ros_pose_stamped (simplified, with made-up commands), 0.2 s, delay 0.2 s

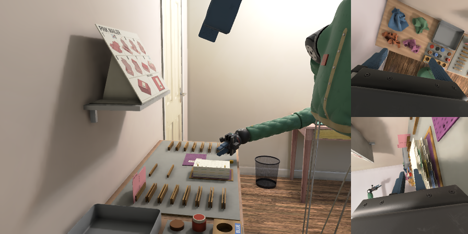R 502 -349 100, 64 75 -18, -1 -23 -97, 23. L 586 762 605, 36 2 -93, 4 -100 0, 110. Base. Camera 599 1050 573, 9 -97 -21, -100 -9 -1
right_pose: {position: {x: 0.5021, y: -0.3492, z: 0.0997}, orientation: {x: -0.739, y: 0.214, z: -0.265, w: 0.582}}
right_gripper: {position: 0.0234}
left_pose: {position: {x: 0.5859, y: 0.7616, z: 0.6046}, orientation: {x: -0.983, y: -0.021, z: -0.184, w: 0.005}}
left_gripper: {position: 0.1100}
base: {forward: 0.0000, left: 0.0000, turn_left: 0.000}

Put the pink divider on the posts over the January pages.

right_pose: {position: {x: 0.5482, y: -0.3092, z: 0.1153}, orientation: {x: -0.778, y: 0.095, z: -0.274, w: 0.557}}
right_gripper: {position: 0.0299}
left_pose: {position: {x: 0.5870, y: 0.7615, z: 0.6040}, orientation: {x: -0.983, y: -0.021, z: -0.184, w: 0.005}}
